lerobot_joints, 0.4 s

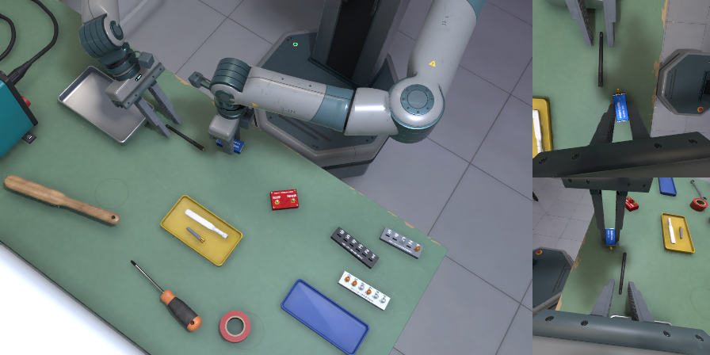R joints 68 39 -75 85 100 -66 127, 671 -131 17, 0 58 -82, 100 0 0, 30. L joints 81 15 -91 88 81 -86 -6, 622 10 15, 0 0 -100, -98 -20 0, 27. Torso joints 653. Camera 1090 346 1156, -36 -18 -92, -56 82 6
{"right_j1.pos": 68.0, "right_j2.pos": 39.4, "right_j3.pos": -74.6, "right_j4.pos": 84.7, "right_j5.pos": 100.3, "right_j6.pos": -66.0, "right_j7.pos": 127.0, "right_grip.pos": 24, "left_j1.pos": 81.1, "left_j2.pos": 15.4, "left_j3.pos": -90.9, "left_j4.pos": 87.6, "left_j5.pos": 81.4, "left_j6.pos": -86.4, "left_j7.pos": -5.5, "left_grip.pos": 21, "t1.pos": 652.6}

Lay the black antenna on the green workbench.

{"right_j1.pos": 67.1, "right_j2.pos": 40.1, "right_j3.pos": -72.7, "right_j4.pos": 84.6, "right_j5.pos": 103.0, "right_j6.pos": -65.7, "right_j7.pos": 125.1, "right_grip.pos": 24, "left_j1.pos": 81.1, "left_j2.pos": 15.3, "left_j3.pos": -91.0, "left_j4.pos": 87.6, "left_j5.pos": 81.3, "left_j6.pos": -86.4, "left_j7.pos": -5.6, "left_grip.pos": 40, "t1.pos": 652.6}
